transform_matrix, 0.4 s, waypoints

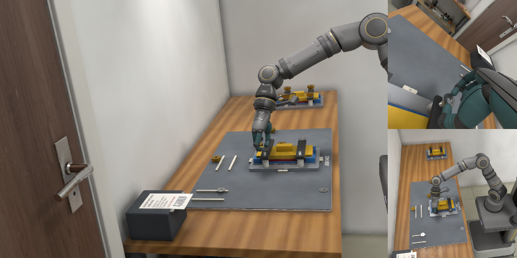R 500 47 836, 0 0 -100, 34 94 0, 11, tips 14 23 91, 15 54 92, 5 38 53. Base. Camera 285 1287 1338, 30 -90 -31, -95 -27 -14
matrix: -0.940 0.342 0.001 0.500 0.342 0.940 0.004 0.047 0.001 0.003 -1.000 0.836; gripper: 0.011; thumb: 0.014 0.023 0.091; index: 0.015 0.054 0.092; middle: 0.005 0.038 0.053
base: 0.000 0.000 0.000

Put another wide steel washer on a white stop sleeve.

matrix: -0.940 0.341 -0.001 0.498 0.341 0.940 0.004 0.046 0.002 0.003 -1.000 0.830; gripper: 0.000; thumb: 0.014 0.029 0.088; index: 0.015 0.048 0.089; middle: 0.005 0.037 0.054
